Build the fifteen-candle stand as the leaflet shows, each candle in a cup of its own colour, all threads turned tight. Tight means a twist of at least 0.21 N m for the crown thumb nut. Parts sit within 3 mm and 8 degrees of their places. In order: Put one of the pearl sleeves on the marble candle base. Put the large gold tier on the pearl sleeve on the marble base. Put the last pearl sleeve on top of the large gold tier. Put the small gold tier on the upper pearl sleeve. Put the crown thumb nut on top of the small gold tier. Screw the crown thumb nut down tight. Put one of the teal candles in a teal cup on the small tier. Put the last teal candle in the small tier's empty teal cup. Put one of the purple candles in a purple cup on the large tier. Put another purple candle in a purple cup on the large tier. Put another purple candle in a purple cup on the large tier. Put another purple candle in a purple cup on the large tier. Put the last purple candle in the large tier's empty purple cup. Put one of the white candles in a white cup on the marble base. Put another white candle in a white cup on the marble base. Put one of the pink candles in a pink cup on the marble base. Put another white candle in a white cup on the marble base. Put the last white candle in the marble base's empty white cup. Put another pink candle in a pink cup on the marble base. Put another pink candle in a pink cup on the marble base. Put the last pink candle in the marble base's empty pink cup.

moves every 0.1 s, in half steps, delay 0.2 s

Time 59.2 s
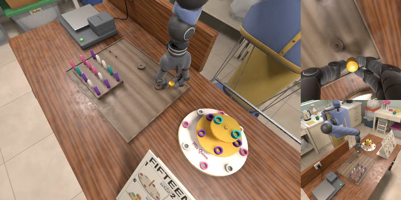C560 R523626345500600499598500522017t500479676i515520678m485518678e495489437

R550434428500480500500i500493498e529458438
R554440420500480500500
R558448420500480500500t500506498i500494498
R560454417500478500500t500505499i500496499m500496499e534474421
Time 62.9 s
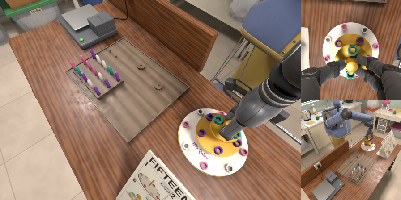C560 R559606290499600502573499569026t500475677i515524678m485522678e522474380

R503486503495494497500i500501500m500502500
R503488503495460497500e503484514
R504494499498422498500e520472500
R505496497500406500500
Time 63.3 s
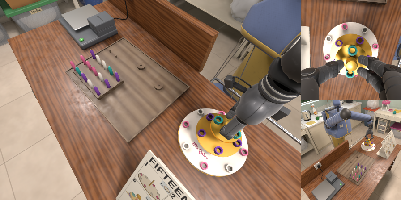C560 R559605291500600500564500577030t500473677i515526678m485526678e521472383

R504498499500404500500t500499500
R504498499500404500500e524474497
R502500502500404500500
R504498501500404500500e527470494
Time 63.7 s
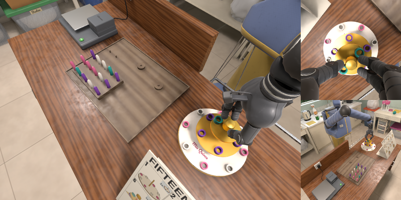C560 R559605291500600500497500600031t500472677i515526678m485526678e527466382

R504498501500404498500
R504496499500404498500e530472495
R504498501500402498500
R504498501500404500500
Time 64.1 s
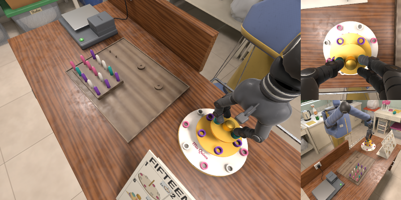C560 R560605291500600500431500573031t500472677i515526678m485526678e534459381

R502498502500404500500e533472493
R502498502500404498500
R502498502500404498500t500504500i500496500m500496500
R502498502500404498500t500505500m500495500e537474492
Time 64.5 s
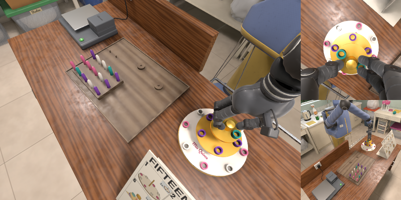C560 R560605291500600500400500509031t500472677i515526678m485526678e542452380

R500498502500410500500t500505500i500496500m500495500
R502498500498444500500t500505500i500495500m500495500
R504498499498486500500t500500499i500501500m500495500
R502500500500540500500t500501500i500499500m500499500
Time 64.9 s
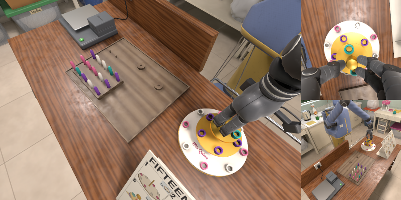C560 R560605291500600500413500450022t500477677i515523678m485521678e549447378

R502500498500580500500t500505499i500496499m500498499
R502498498500598500500t500509498i500493498m500495498
R503498497500600500500t500512496i500492497m500494497e462532502
R501498496500600502500m500495498
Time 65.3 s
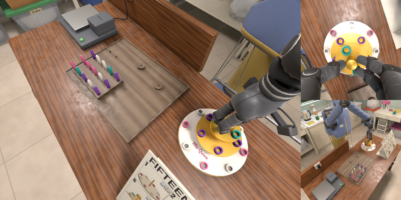C560 R560605291500600500400500496020t500477677i515522678m485519678e542452380

R501498496500600502500t500512496i500492498m500495499
R500496498500600502500t500511496
R500496498500600502500e468532503
R498498498500600502500
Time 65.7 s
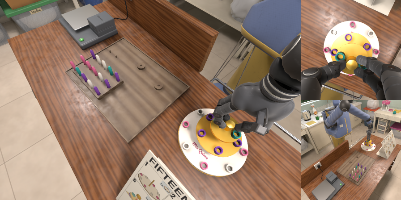C560 R560605291500600500424500565019t500478677i515521678m485518678e534458381

R498498498500600502500
R498498500500600502500e469534501
R498496500502600502500
R498498500502602502500e472534502
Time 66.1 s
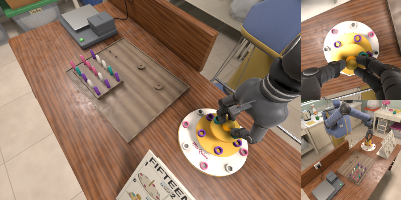C560 R560605290500600499489501599019t500478677i515521678m485518678e527465382

R498498502500602502500
R499496504500600502500e474534504
R499496504502600502500
R501498504502600502500e478532501
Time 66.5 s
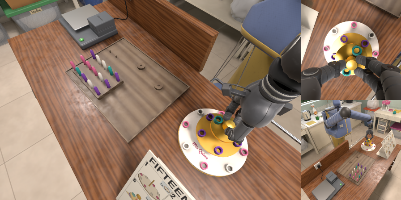C560 R559605290500600499560500580019t500478677i515520678m485518678e521472383

R501498504500600502500
R501496504500600502500
R501498506502600500500e480532500
R503498505502598500500
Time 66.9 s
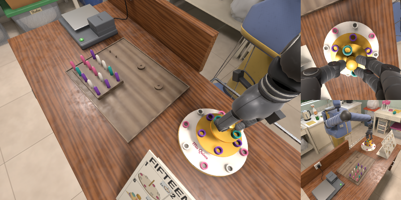C560 R559605291500600499599500517019t500478677i515521678m485519678e516480384

R503496503502596502500
R505498503502596502500e485530497
R505498503500594502500
R507496503500594502500m500492497
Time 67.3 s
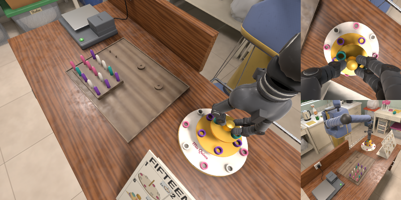C560 R559605291500600500584500446019t500479677i515521678m485519678e513486384

R507496503500596500500e487530499
R506496501500596500500
R506496501502594500500
R506496501502594500500e491526496
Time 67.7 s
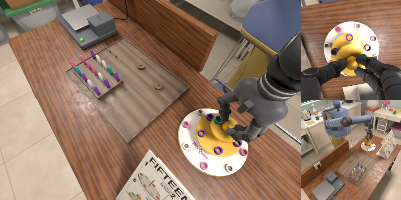C560 R559605292500600500528500404019t500479677i515521678m485519678e510492384

R506496499500596502500
R506496499500594502500
R504496499500566500500e493520497
R504496499500528500500
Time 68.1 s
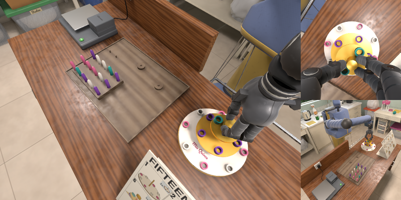C560 R559605292500600500459500409019t500479677i515521678m485519678e508497383

R504496499500506500500
hold
Rt500509497i500493498m500493498
Rt500504499i500497499m500497499e502492502
R504494499t500499500i500501500m500501500e509478502
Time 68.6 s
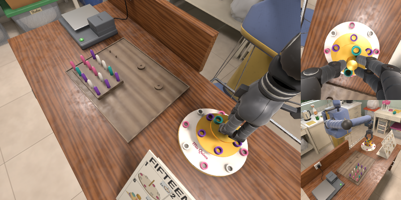C560 R560605292500600500447500415019t500479677i515521678m485519678e507498383

R504494499500474500500t500498500i500502500m500502500e517458502
R502496500500440500500t500497500i500503500m500503500
R502496500500420500500t500496500i500504500m500503500e511470504
R500498500500412500500m500505500
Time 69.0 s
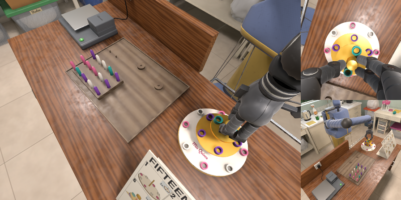C560 R560604291500600500460500408023t500476677i515523679m485522679e510491384

R500498500500408500500e509476504
R502498500500404498500i500500499
R500498500500402500500m500500499e513474501
R502498498500402500500
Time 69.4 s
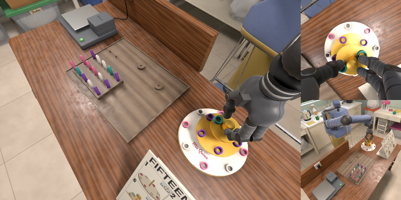C560 R559604292500600500525500403031t500473677i515527679m485526679e513485384

R502498498500400500500e516470500
R502500500500402498500
R502496498500408498500e507488503
R502498498500412500500
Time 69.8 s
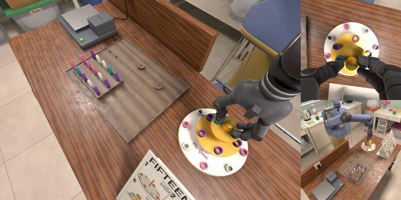C560 R559605291500600500585500447030t500473677i515526678m485526678e517478384

R502498498498410500500
R504498499500404500500
R504498499500402500500e520472496
R503498497500400500500
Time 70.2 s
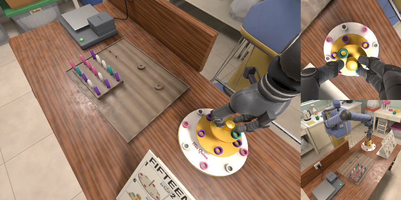C560 R559605291500600500599500512030t500473677i515526678m485526678e520475384

R503496497500402500500e524470497
R504498499500402498500
R502496500500400498500e524470499
R502498500500400500500
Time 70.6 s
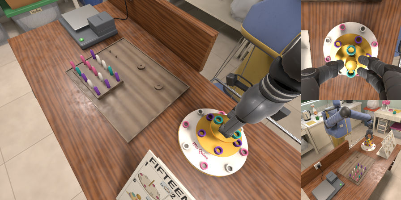C560 R559605291500600500564500577030t500473677i515526678m485526678e525468383

R506498499498402500500e529470494
R506498499500402498500
R502496502500402498500
R502498502500400498500e532472495
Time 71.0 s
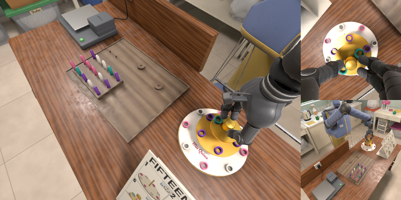C560 R560605291500600500495500600030t500473677i515526678m485526678e532460381

R504498501498402500500
R506498501498402500500
R504498501500402498500e535474490
R502498502500402498500
